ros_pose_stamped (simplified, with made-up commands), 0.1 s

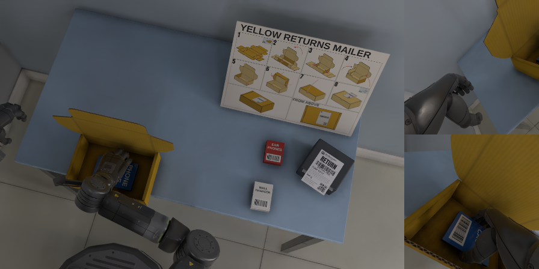R 433 0 797, 0 1 -100, 100 1 0, 79, tips 15 2 124, 21 96 125, 3 96 124, -13 97 122, -28 93 108. L 469 284 896, 7 1 -100, -98 19 -7, 57, tips 15 -11 124, 21 -83 125, 4 -83 125, -12 -83 121, -27 -85 109. Base. Camera 189 -330 2082, 31 7 -95, 24 -97 1
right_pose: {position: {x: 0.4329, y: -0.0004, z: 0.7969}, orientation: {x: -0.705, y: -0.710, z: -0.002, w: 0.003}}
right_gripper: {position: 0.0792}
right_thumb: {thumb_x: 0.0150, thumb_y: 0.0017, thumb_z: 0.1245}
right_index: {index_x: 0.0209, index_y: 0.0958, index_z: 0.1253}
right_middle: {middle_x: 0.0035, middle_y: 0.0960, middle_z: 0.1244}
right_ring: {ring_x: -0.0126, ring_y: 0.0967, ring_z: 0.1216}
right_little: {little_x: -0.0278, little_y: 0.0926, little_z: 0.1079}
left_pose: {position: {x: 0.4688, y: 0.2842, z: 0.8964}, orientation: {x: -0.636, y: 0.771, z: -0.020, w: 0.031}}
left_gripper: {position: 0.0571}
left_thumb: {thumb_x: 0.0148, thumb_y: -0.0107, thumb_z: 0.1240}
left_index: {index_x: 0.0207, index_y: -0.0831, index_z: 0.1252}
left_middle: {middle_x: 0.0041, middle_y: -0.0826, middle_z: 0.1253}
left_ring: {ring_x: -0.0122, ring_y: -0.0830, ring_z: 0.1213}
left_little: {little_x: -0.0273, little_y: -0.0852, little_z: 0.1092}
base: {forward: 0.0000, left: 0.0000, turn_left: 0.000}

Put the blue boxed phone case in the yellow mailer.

right_pose: {position: {x: 0.4322, y: -0.0008, z: 0.7939}, orientation: {x: -0.704, y: -0.710, z: -0.001, w: 0.004}}
right_gripper: {position: 0.0643}
right_thumb: {thumb_x: 0.0150, thumb_y: 0.0097, thumb_z: 0.1245}
right_index: {index_x: 0.0204, index_y: 0.0913, index_z: 0.1258}
right_middle: {middle_x: 0.0039, middle_y: 0.0931, middle_z: 0.1244}
right_ring: {ring_x: -0.0126, ring_y: 0.0950, ring_z: 0.1218}
right_little: {little_x: -0.0279, little_y: 0.0926, little_z: 0.1079}
left_pose: {position: {x: 0.4688, y: 0.2840, z: 0.8963}, orientation: {x: -0.636, y: 0.771, z: -0.020, w: 0.032}}
left_gripper: {position: 0.0577}
left_thumb: {thumb_x: 0.0148, thumb_y: -0.0113, thumb_z: 0.1241}
left_index: {index_x: 0.0214, index_y: -0.0838, index_z: 0.1249}
left_middle: {middle_x: 0.0042, middle_y: -0.0823, middle_z: 0.1253}
left_ring: {ring_x: -0.0122, ring_y: -0.0831, ring_z: 0.1213}
left_little: {little_x: -0.0272, little_y: -0.0844, little_z: 0.1092}
